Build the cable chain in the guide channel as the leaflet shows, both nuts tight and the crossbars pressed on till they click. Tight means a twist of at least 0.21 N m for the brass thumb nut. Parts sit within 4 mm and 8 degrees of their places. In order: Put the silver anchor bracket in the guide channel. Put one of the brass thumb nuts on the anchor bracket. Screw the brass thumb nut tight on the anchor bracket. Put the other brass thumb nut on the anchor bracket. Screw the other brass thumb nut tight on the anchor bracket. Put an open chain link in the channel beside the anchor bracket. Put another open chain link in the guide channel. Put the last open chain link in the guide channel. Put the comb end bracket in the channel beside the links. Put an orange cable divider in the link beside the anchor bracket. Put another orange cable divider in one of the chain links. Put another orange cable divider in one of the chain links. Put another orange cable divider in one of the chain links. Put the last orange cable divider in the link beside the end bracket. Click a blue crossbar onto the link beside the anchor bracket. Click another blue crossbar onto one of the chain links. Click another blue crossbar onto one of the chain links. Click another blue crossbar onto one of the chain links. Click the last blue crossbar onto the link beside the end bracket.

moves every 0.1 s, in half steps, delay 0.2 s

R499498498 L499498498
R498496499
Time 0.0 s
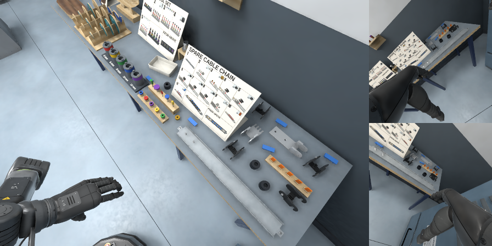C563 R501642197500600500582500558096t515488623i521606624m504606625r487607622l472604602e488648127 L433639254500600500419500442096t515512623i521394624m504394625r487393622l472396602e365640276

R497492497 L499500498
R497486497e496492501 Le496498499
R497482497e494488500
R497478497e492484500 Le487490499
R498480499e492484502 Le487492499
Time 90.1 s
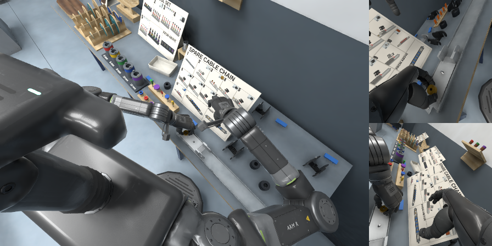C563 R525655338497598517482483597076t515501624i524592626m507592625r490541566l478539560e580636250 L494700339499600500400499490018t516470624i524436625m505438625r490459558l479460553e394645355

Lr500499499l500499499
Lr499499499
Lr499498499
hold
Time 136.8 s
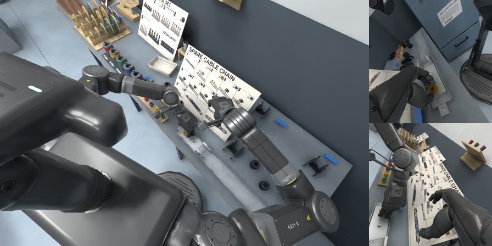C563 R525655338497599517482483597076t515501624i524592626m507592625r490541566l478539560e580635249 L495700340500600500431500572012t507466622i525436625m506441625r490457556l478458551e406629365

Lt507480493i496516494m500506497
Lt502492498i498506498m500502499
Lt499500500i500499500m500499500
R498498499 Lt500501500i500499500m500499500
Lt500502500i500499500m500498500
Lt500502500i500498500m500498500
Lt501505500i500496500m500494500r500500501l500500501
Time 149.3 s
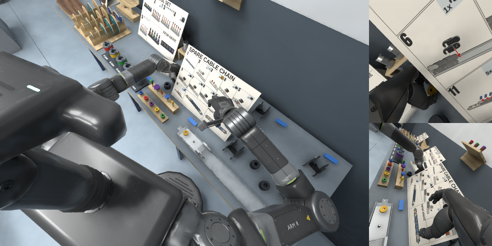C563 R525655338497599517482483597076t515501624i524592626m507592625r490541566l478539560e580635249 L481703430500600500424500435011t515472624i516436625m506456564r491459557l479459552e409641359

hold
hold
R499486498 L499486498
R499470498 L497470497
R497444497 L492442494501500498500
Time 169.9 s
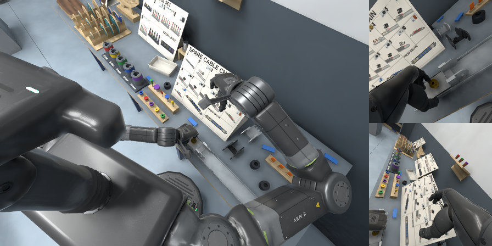C563 R524624338497599517482483597076t515501624i524592626m507592625r490541566l478539560e581621262 L499699327500600500425500434025t515480624i515423626m506456574r490460566l478461560e406671328

L506498486i501506499
L504498484
L503498482i501508499
L502498483i501509499
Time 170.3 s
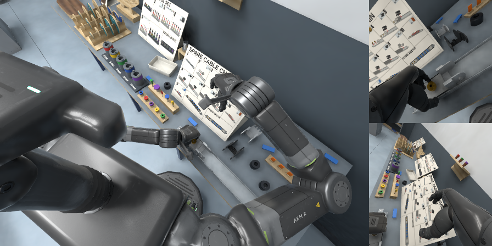C563 R524624338497599517482483597076t515501624i524592626m507592625r490541566l478539560e581621262 L501699325500600500425500434026t515480624i514422626m506456574r490460566l478461560e408672327

L500498484i502510499
L496498485i502511499
L494498485i501511499
L492500486i500511498
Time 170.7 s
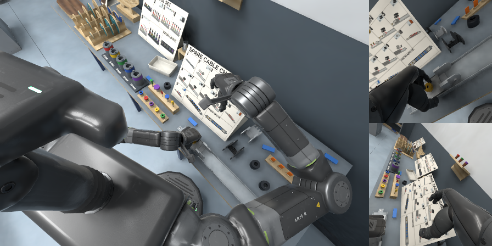C563 R524624338497598517482483597076t515501624i524592626m507592625r490541566l478539560e581621262 L502699322500600500424500435025t515480624i516423626m506456574r490460566l478461560e410673326

L489500489i500510498
L485500492
L484500494
L484500496i499501500
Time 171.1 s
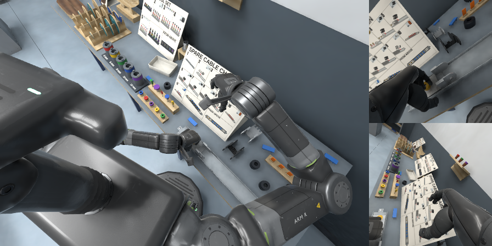C563 R524624338497598517482483597076t515501624i524592626m507592625r490541566l478539560e581621262 L501699319501600500424500435020t515480624i516433624m506456574r490460566l478461560e409673325

L487498497i499497501
L487498499i499494501
L488498501i499494501e488496509
L487498504i499494501
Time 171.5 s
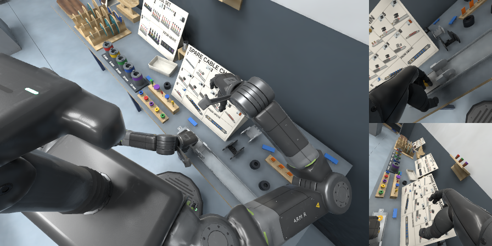C563 R524624338497598517482483597076t515501624i524592626m507592625r490541566l478539560e581621262 L498699319500600500424500435021t515480624i516432625m506456574r490460566l478461560e407673324

L485498506i499495501
L486500510i499495501
L487500512
L489500513i498495500
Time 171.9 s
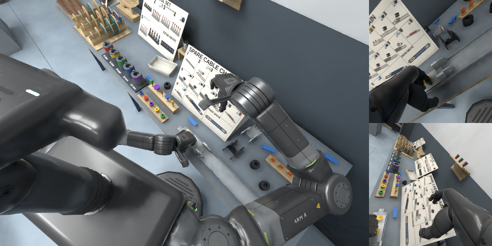C563 R524624338497598517482483597076t515501624i524592626m507592625r490541566l478539560e581621262 L496699319500600500424500435022t515480624i516429625m506456574r490460566l478461560e404673326

L490500515i498494500
L492500517
L494500516i498493500
L498500515i498492500
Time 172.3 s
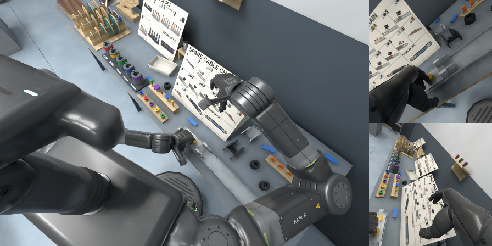C563 R524624338497598517482483597076t515501624i524592626m507592625r490541566l478539560e581621262 L494699321500600500424500435022t515480624i515429625m506456574r490460566l478461560e402672327

L500500516
L502500516
L502498516i499491501
L505498517
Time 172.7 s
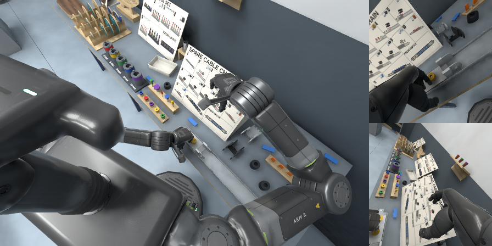C563 R524624338497598517482483597076t515501624i524592626m507592625r490541566l478539560e581621262 L494699323500600500424500435022t515480624i514429625m506456574r490460566l478461560e401671328

L508500514
L508500508i500499500
L508498506i501504500
L510498506i501505500
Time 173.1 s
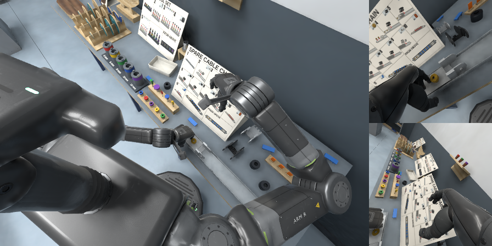C563 R524624338497599517482483597076t515501624i524592626m507592625r490541566l478539560e581621262 L495699326500600500424500435026t515480624i514421626m506456574r490460566l478461560e402671329

L511498503i501505500
L512498499i501504499
L512498497
L511498495
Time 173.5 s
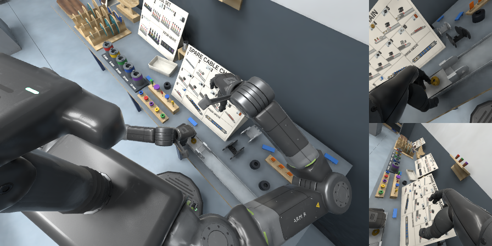C563 R524624338497598517482483597076t515501624i524592626m507592625r490541566l478539560e581621262 L497699327500600500424500435024t515480624i514426626m506456574r490460566l478461560e404671329

L510498491i501502500
L509498489
L511496487
L510498483i502503500
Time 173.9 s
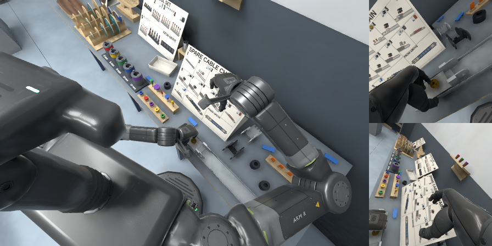C563 R524624338497599517482483597076t515501624i524592626m507592625r490541566l478539560e581621262 L499699327500600500425500434024t515480624i514426625m506456574r490460566l478461560e406671329

L499498498500500500500i502504500
L492500502i502507500
L492500500500502500500
L493500498i501507499
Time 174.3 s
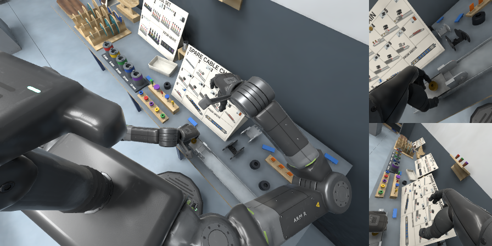C563 R524624338497598517482483597076t515501624i524592626m507592625r490541566l478539560e581621262 L500699327500600501425500434025t515480624i516424626m506456574r490460566l478461560e407671328

hold
Li500508499
hold
L496500493i500508499
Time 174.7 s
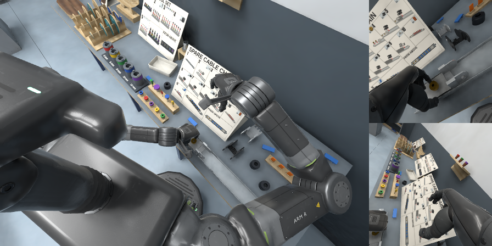C563 R524624338497599517482483597076t515501624i524592626m507592625r490541566l478539560e581621262 L500699327501600500424501435024t515480624i516425626m506456574r490460566l478461560e407671329

L499500490i500509498
L501500489
L503500487
L502500483i501509499
L501500481
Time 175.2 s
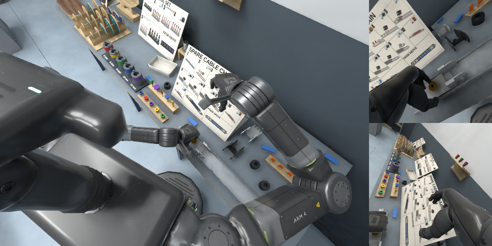C563 R524624338497599517482483597076t515501624i524592626m507592625r490541566l478539560e581621262 L501699326500600501425501434024t515480624i514425625m506456574r490460566l478461560e408672328

L500500479i502510499
L498500478
L496500478498502501500i503512498
L494500477i503514498
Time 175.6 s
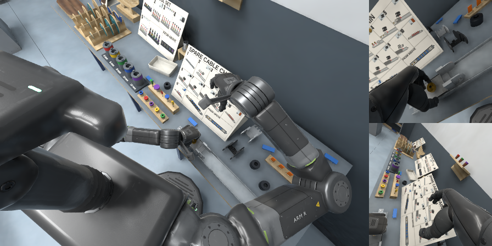C563 R524624338497599517482483597076t515501624i524592626m507592625r490541566l478539560e581621262 L502699325500600501425501434025t515480624i514424626m506456574r490460566l478461560e409672327

L492500477i503516498
L487500483i501515497
L484500488i501515497
L481500493
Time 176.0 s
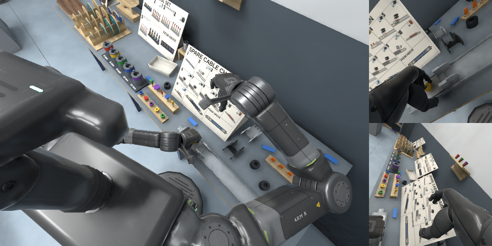C563 R524624338497598517482483597076t515501624i524592626m507592625r490541566l478539560e581621262 L502699321501600500424501435025t515480624i516424626m506456574r490460566l478461560e409673325

L484500496i499502500
L487500497i498492502
L487498499i498490502
L488498501i499491502
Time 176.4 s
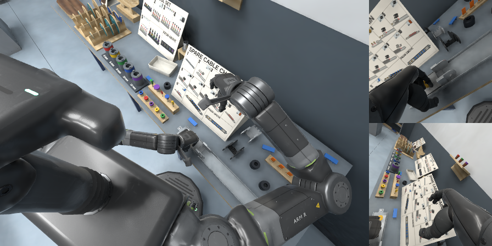C563 R524624338497598517482483597076t515501624i524592626m507592625r490541566l478539560e581621262 L499699319500600500424500435018t515480624i517438623m506456574r490460566l478461560e407673325

L487498504i499492501
L486498508i499493501
L485500512i498493500
L486500516
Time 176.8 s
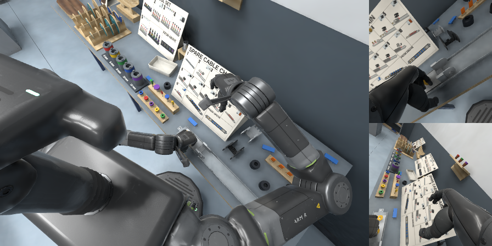C563 R524624338497598517482483597076t515501624i524592626m507592625r490541566l478539560e581621262 L497699319500600500424500435022t515480624i516429625m506456574r490460566l478461560e405673325

L501500502500500500500i497493500
hold
L507500496500498500500i498491501
L502500501500498500500i499491501
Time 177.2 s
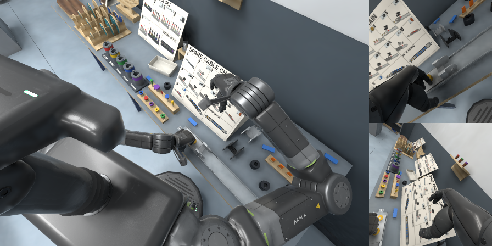C563 R524624338497598517482483597076t515501624i524592626m507592625r490541566l478539560e581621262 L496699319501600500423500436022t515480624i515430625m506456574r490460566l478461560e404673325

L502500501i499490501
hold
L503498503i499489501
L502484499500498500500i500489501
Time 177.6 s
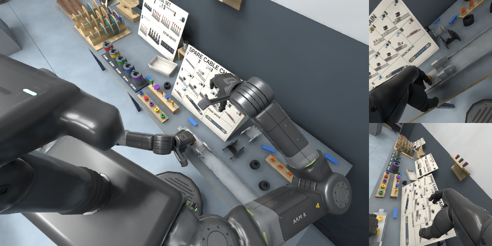C563 R524624338497598517482483597076t515501624i524592626m507592625r490541566l478539560e581621262 L496699319501600500424500435022t515480624i514429625m506456574r490460566l478461560e404673325

L501468498500494500500i500489501
L514472513500482500500
L530490533500468500500i500499500
L536498542500464500500i500506500
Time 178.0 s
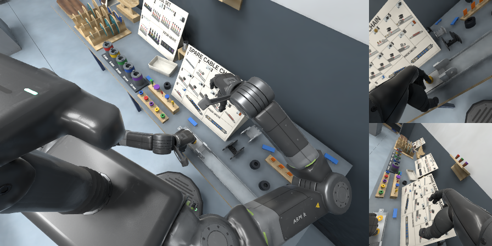C563 R524624338497598517482483597076t515501624i524592626m507592625r490541566l478539560e581621262 L497695319501600500428500431027t515480624i514419626m506456574r490460566l478461560e408674324

L531500537500468500500i500508499
L517498524500480500500
L505498509
Li500501500
